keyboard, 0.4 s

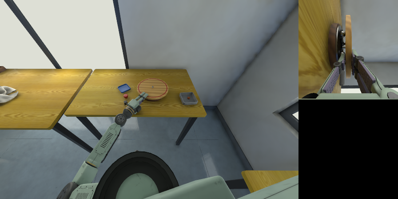R -34 525 515, 57 -2 82, -1 -100 -1, 14. Base. Camera 580, 0 74 67, 100 0 0

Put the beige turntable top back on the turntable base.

> f1 k1 j1 z15
